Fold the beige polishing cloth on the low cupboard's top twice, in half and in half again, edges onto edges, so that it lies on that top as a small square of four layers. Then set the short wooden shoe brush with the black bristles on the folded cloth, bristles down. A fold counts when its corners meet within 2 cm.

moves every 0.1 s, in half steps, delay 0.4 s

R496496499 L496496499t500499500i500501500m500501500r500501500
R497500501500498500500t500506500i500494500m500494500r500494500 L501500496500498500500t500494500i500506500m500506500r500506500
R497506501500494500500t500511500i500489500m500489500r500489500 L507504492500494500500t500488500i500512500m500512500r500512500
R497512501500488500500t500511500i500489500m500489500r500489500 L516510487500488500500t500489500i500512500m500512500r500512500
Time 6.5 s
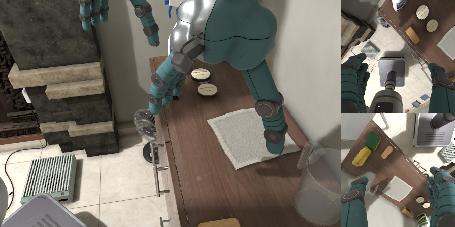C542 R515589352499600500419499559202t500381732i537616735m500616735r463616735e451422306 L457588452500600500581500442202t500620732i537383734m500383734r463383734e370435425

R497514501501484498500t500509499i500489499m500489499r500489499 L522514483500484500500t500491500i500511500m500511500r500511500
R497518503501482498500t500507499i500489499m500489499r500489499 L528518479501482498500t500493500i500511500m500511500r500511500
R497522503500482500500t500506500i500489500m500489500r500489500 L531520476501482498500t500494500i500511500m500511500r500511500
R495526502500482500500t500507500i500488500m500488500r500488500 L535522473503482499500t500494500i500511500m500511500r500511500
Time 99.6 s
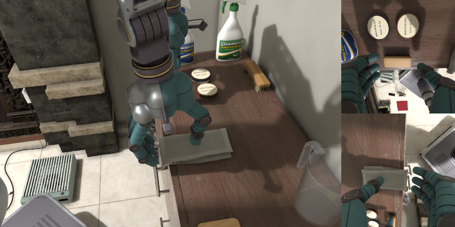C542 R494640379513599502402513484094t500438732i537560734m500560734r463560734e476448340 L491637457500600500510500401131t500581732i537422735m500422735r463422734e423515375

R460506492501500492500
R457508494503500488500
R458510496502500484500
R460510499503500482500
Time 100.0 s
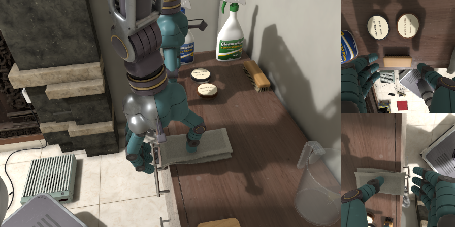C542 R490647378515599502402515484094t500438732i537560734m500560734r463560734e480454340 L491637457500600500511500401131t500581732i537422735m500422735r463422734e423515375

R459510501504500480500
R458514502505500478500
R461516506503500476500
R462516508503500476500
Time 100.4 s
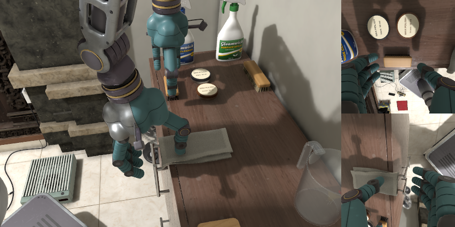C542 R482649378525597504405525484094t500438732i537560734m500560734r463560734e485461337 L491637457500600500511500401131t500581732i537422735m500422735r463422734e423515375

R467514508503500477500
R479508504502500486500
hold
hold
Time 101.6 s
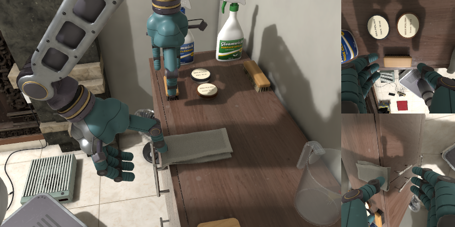C542 R473653381552585508416553487085t500442732i537555734m500555734r463555734e493491355 L491637457500600500511500401131t500581732i537422735m500422735r463422734e423515375

R502498505501500487500t500503500i500498500m500498500r500498500
R500500504502500490500i500499500m500499500r500499500
R501500503501500492500t500501500i500499500m500499500r500499500
Rt500504500i500498500m500498500r500498500
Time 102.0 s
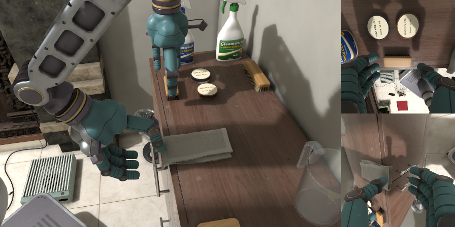C542 R473653382557582509419558487072t500449732i537550735m500549734r463549734e492496359 L491637457500600500510500401131t500581732i537422735m500422735r463422734e423515375

R497496501t500501500i500499500m500499500r500499500
Rt500503500i500498500m500498500r500498500
Rt500499500i500499500m500499500r500499500
R500496500t500502500i500497500m500498500r500498500
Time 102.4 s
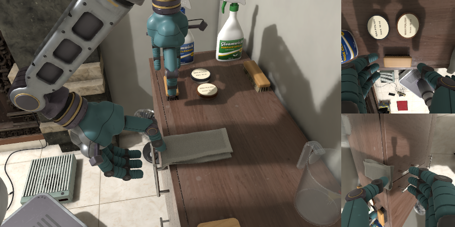C542 R474654383563577510424564488066t500452732i537547735m500546734r463546734e492503364 L491637457500600500511500401131t500581732i537422735m500422735r463422734e423515375

R514498503t500505500i500495500m500495500r500495500
R528498505i500495500
R535498505t500504500i500495500m500495500r500495500
R535498505t500504500i500495500m500495500r500495500
R526494506t500504500i500495500m500495500r500496500
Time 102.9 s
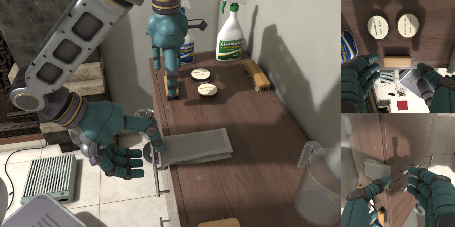C542 R475654383563577510424564488061t500455732i537544734m500544734r463544734e491503365 L491637457500600500511500401131t500581732i537422735m500422735r463422734e423515375

R514492503t500504500i500495500m500495500r500496500
R506490500t500504500i500495500m500495500r500496500
R503490499t500504500i500495500m500496500r500496500
R503488499t500504500i500495500m500496500r500496500
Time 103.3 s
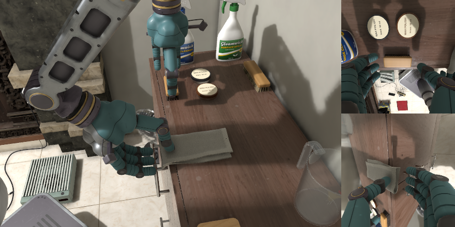C542 R483654384563577510424564488049t500460732i537537734m500537734r463537734e492499362 L491637457500600500511500401131t500581732i537422735m500422735r463422734e423515375

R502488501t500504500i500495500m500496500r500496500
Rt500504500i500495500m500496500r500496500
Rt500504500i500495500m500496500r500496500
R498496499t500504500i500495500m500496500r500496500
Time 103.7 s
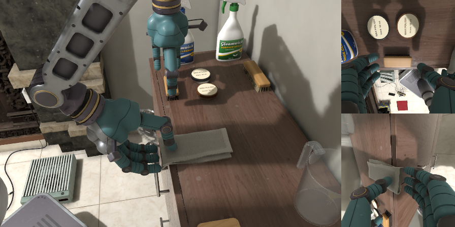C542 R484653385563577510424564488040t500465731i537532734m500532734r463533734e492496360 L491637457500600500511500401131t500581732i537422735m500422735r463422734e423515375

Rt500504500i500495500m500496500r500496500
Rt500504500i500495500m500496500r500496500
Rt500504500i500495500m500496500r500496500
Rt500504500i500495500m500496500r500496500
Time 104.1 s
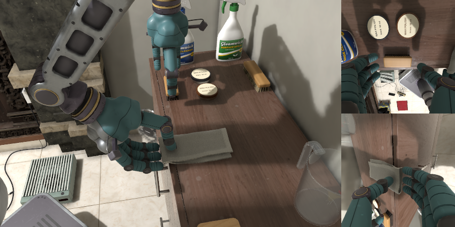C542 R485652385563577510424564488029t500470731i537525734m500527734r463528734e492494360 L491637457500600500510500401131t500581732i537422735m500422735r463422734e423515375

Rt500504500i500495500m500496500r500496500
Rt500504500i500495500m500496500r500496500
Rt500504500i500495500m500495500r500496500
Rt500504500i500495500m500495500r500496500
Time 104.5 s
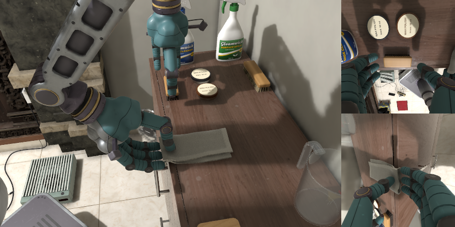C542 R485652385563577510424564488021t500474731i537520734m500523734r463524734e492494360 L491637457500600500511500401131t500581732i537422735m500422735r463422734e423515375

Rt500504500i500495500m500495500r500496500
R500490500499500502500t500504500i500495500m500495500r500496500
R504472500499500508500t500504500i500495500m500495500r500495500
R513456501498500514500t500505500i500495500m500494500r500495500e495412444
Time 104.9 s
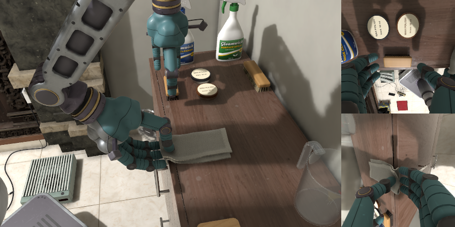C542 R485652385563577510424564488011t500478731i537513735m500517734r463518734e492494360 L491637457500600500511500401131t500581732i537422735m500422735r463422734e423515375

R521446502496500520500t500506500i500499500m500493499r500495500e484386429
R531446504497500524500t500501499m500497498r500495500
R540450508495500528500m500497498r500495500
R546458508495500533500r500495500
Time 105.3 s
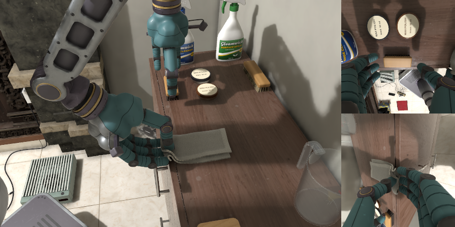C542 R486649385560579509422561487005t500481732i537508735m500514736r463513734e491490358 L491637457500600500510500401131t500581732i537422735m500422735r463422734e423515375

R550466509495500533500t500505498i500498499m500495498r500500499
R547472511496500531500t500508498i500496499m500493498r500500499
R540478512498500525500t500510497i500495498m500492497r500500499
R534484512499500519500e487482501
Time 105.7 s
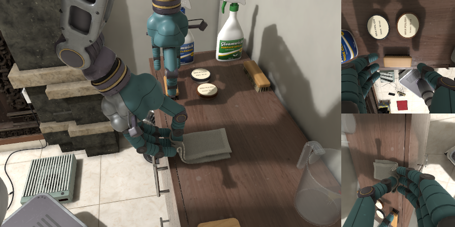C542 R493640385545589506412546485005t500481732i537508735m500514736r463508735e486465343 L491637457500600500511500401131t500581732i537422735m500422735r463422734e423515375

R531488508498500516500e501500496
R532490506498500516500e516514481
R532492506498500516500e527528466
R520496504499500513500e525528471
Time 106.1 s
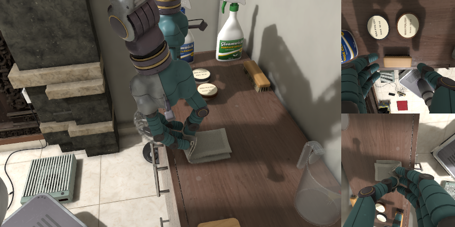C542 R502636387525597504404525484004t500483732i537504734m500515736r463507734e477450338 L491637457500600500510500401131t500581732i537422735m500422735r463422734e423515375

R506496500
hold
R496494500
hold
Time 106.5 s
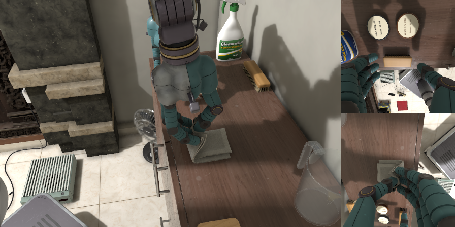C542 R508635388511599501402511484003t500484732i537503733m500516736r463507734e479451334 L491637457500600500510500401131t500581732i537422735m500422735r463422734e423515375

hold
hold
R516502498500500506500
R534506496497500512500
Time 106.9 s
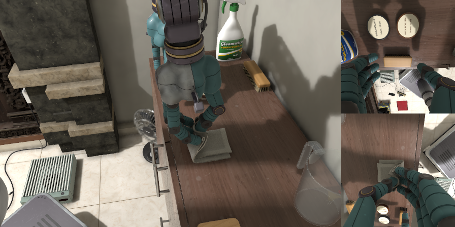C542 R508635389510599502402511484003t500484732i537503733m500516736r463507734e480452332 L491637457500600500511500401131t500581732i537422735m500422735r463422734e423515375

R545510495497500514500
R544514498499500513500
R540518501500500511500
R538520502500502506500
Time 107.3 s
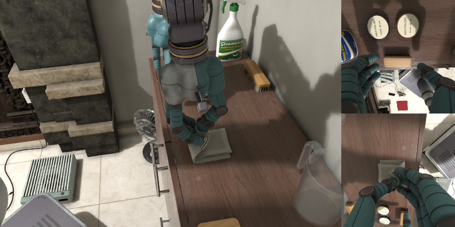C542 R511635388508600501402508484003t500484732i537503733m500516736r463507734e481453331 L491637457500600500510500401131t500581732i537422735m500422735r463422734e423515375

R533522505501502503500
R526518506501500503500
R513510501
R503500499
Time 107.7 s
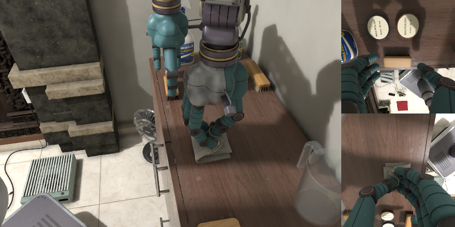C542 R519639388498600499401498484003t500485732i537503733m500516737r463507734e489465325 L491637457500600500510500401131t500581732i537422735m500422735r463422734e423515375

hold
hold
hold
hold
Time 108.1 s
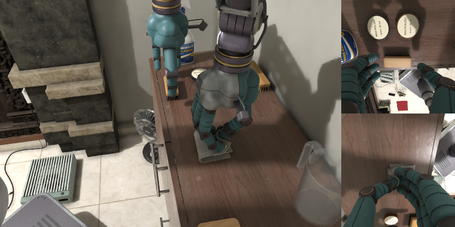C542 R525644389494600499401494484003t500485731i537503733m500516737r463507734e493473324 L491637457500600500510500401131t500581732i537422735m500422735r463422734e423515375

R497496501t500502498i500504500m500495497r500504500
Rt500485501i500523503m500512499r500521502
R497496501t500467501i500542503m500524499r500537502
R497496501t500463501i500535501m500533499r500530501
Ri500527499m500526499r500527499
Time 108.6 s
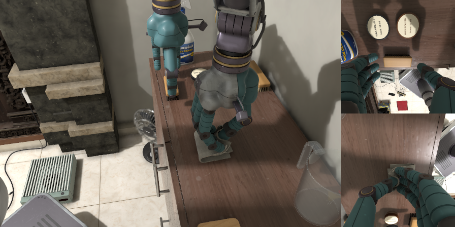C542 R525643389495600499401495484003t500485731i537503733m500516737r463507734e492472324 L491637457500600500511500401131t500581732i537422735m500422735r463422734e423515375

R498492499t500486499i500515499
R501478498500500496500
R503464497499500491500
R499454491500500489500
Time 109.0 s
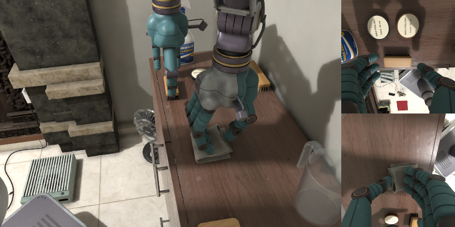C542 R525643389495600499401495484051t500459733i537538736m500538735r463538735e492472325 L491637457500600500511500401131t500581732i537422735m500422735r463422734e423515375

R492452482501500492500
R490456477502500494500
R490464477501500496500
R493478484
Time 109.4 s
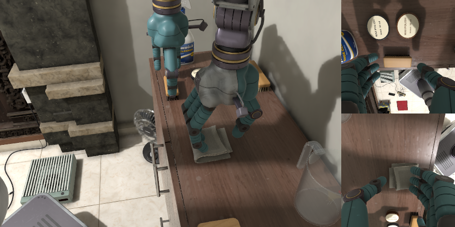C542 R525641389497600499401497484079t500445732i537552735m500552735r463552734e491468325 L491637457500600500511500401131t500581732i537422735m500422735r463422734e423515375

hold
hold
hold
R493510508499500502500
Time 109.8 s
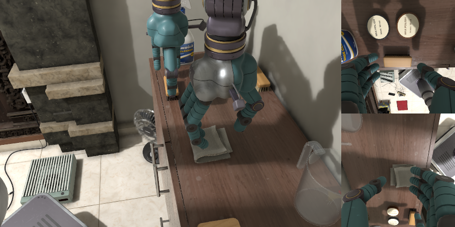C542 R525631385504600501401504484080t500445732i537553735m500552735r463553734e485458321 L491637457500600500511500401131t500581732i537422735m500422735r463422734e423515375

R488524514499500504500
R484534519499500504500
R484534519499500504500
R488526514
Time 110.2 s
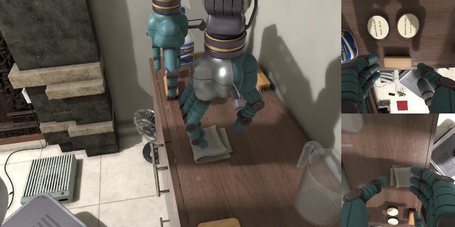C542 R525631384503600500401504484080t500445732i537553735m500552735r463553734e485457321 L491637457500600500511500401131t500581732i537422735m500422735r463422734e423515375

R490518509
R494514504
R495514502
R497514501
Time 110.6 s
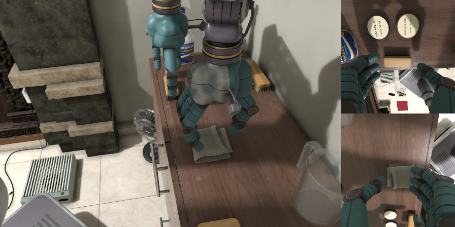C542 R522637388500600499401500484080t500445732i537553735m500552735r463553734e488464325 L491637457500600500510500401131t500581732i537422735m500422735r463422734e423515375

R498512499
R498506499
hold
hold
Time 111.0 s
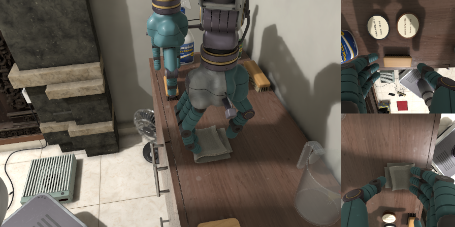C542 R521642389500600499401500484080t500445732i537553735m500552734r463553734e490467328 L491637457500600500511500401131t500581732i537422735m500422735r463422734e423515375

hold
hold
R500496500
R503498499502502501500
R504498500
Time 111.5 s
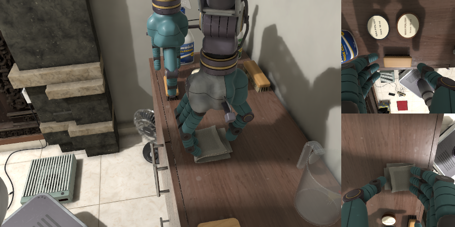C542 R521645389500600499401500484080t500445732i537553735m500552734r463553734e490468328 L491637457500600500511500401131t500581732i537422735m500422735r463422734e423515375

R504498500500504500500
R503496499
R503496499
hold
hold
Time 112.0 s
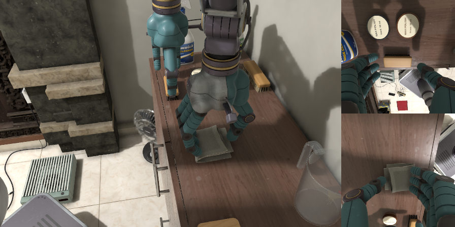C542 R522645389500600500401500485080t500445732i537553735m500552734r463553734e491469328 L491637457500600500511500401131t500581732i537422735m500422735r463422734e423515375

hold
hold
hold
R497496501
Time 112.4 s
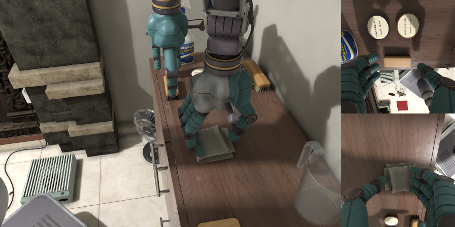C542 R523645389500600500401499487080t500445732i537553735m500552734r463553734e491470328 L491637457500600500510500401131t500581732i537422735m500422735r463422734e423515375

hold
R496496500
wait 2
R496486509500502504500
R496478520500502511500
R497484529498502516500
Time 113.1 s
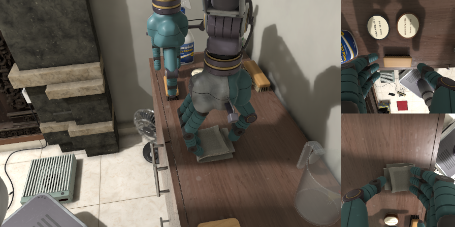C542 R523645390500600500401500486080t500445732i537553735m500552734r463553734e491470328 L491637457500600500511500401131t500581732i537422735m500422735r463422734e423515375

R496498531497502518500
R497508523497502514500
R497512512
R496512505
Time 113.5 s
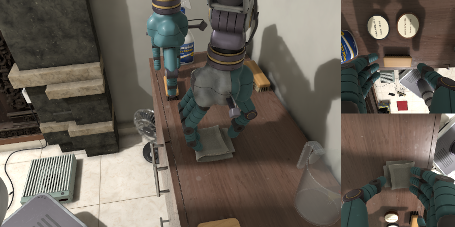C542 R522642392494600500401494487080t500445732i537553735m500552734r463553734e492471327 L491637457500600500511500401131t500581732i537422735m500422735r463422734e423515375

R496510500
hold
hold
hold
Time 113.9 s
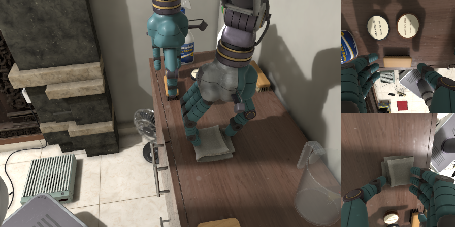C542 R522645397486599497402485489080t500445732i537553735m500552734r463553734e495479329 L491637457500600500510500401131t500581732i537422735m500422735r463422734e423515375

hold
hold
R498498499
R498500499
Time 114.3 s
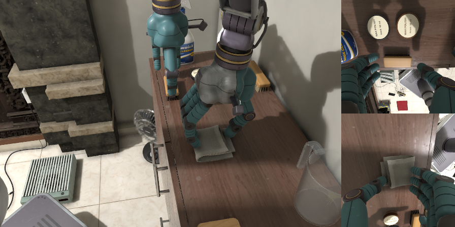C542 R522646397486599498402486489080t500445732i537553735m500552734r463553734e495480329 L491637457500600500511500401131t500581732i537422735m500422735r463422734e423515375

hold
hold
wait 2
Rt500499501
hold
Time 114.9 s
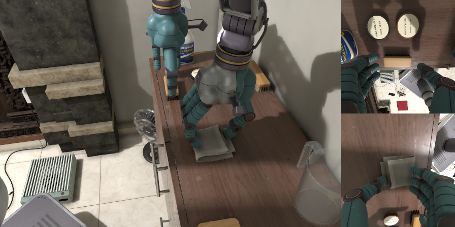C542 R522647397487599498402486489079t500445732i537553735m500552734r463553734e495480329 L491637457500600500511500401131t500581732i537422735m500422735r463422734e423515375

hold
R500498500t500505500i500495500m500495500r500495500
R504498500
R506498500t500505500i500495500m500495500r500495500
R504498501t500502500i500499500m500499500r500499500
R502496501t500505499i500497499m500498500r500498500
Rt500507498i500495499m500496499r500496499
Rt500507498
Rt500504500m500497500r500497500
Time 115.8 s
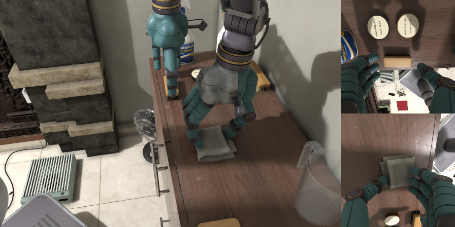C542 R523647397487599498402486489071t500449732i537549735m500548735r463549734e495481329 L491637457500600500511500401131t500581732i537422735m500422735r463422734e423515375

hold
Rt500500501
Ri500498500m500498500r500499500
hold
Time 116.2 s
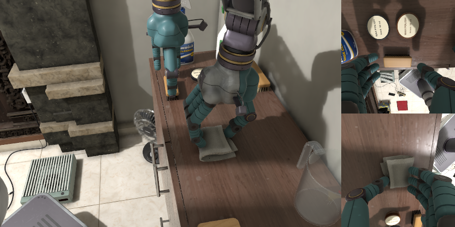C542 R524647397486599498402486489061t500456730i537545734m500545734r463545734e496481329 L491637457500600500510500401131t500581732i537422735m500422735r463422734e423515375

R496496499501500498500m500499500
R496492499503498486500
R494484500505498476500t500499500
R490472503504498480500
R494466500502500490500
R499472487
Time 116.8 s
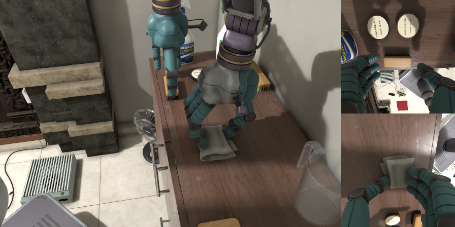C542 R524647397487599498402486489058t500457731i537543734m500543734r463544734e495481329 L491637457500600500511500401131t500581732i537422735m500422735r463422734e423515375

R499480471499498504500
R496488462t500495500i500504500m500504500r500503500
R496492462499498504500
R497494475
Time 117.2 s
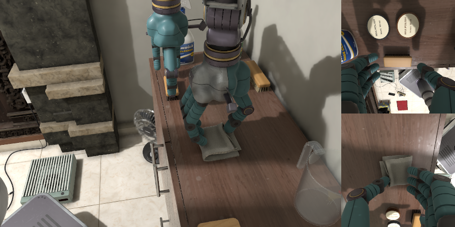C542 R524643397500600501401500488059t500456731i537542734m500543734r463544734e491470331 L491637457500600500511500401131t500581732i537422735m500422735r463422734e423515375

hold
R497498501499500502500
hold
hold
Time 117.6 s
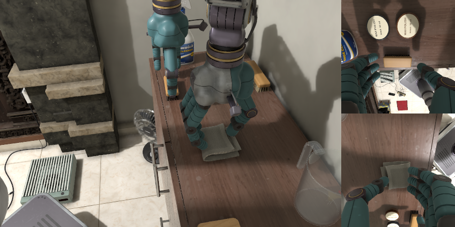C542 R524640390499600500401499486065t500453731i537545734m500546734r463546734e490467326 L491637457500600500511500401131t500581732i537422735m500422735r463422734e423515375

hold
R498496506t500503500i500497500m500496500r500497500
R497498512t500508500i500491500m500491500r500491500
R498500516500498500500t500511500i500489500m500488500r500489500
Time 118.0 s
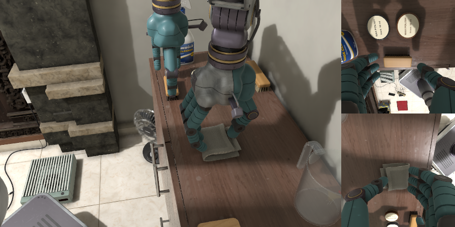C542 R523641389497600500401497486067t500451731i537546734m500547734r463546734e490468325 L491637457500600500510500401131t500581732i537422735m500422735r463422734e423515375

R500500515t500511500i500489500m500488500r500489500
R498500514500498500500t500511500i500489500m500489500r500489500
R498500514500498500500t500501500i500500501m500499500r500500501
R497502512t500503500i500499500m500499500r500499500
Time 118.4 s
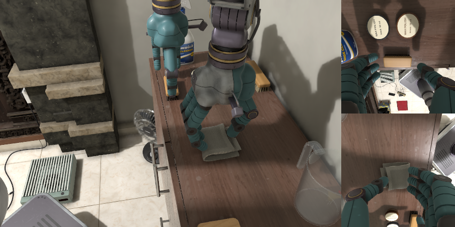C542 R524641390497600500401497486061t500454731i537543734m500543734r463543734e491468326 L491637457500600500510500401131t500581732i537422735m500422735r463422734e423515375

R499502508t500503500i500497500m500497500r500497500
R499502504m500496500r500495500
R498502499t500499500i500501500m500501500r500499500
R496504499t500502500i500499500m500499500r500499500
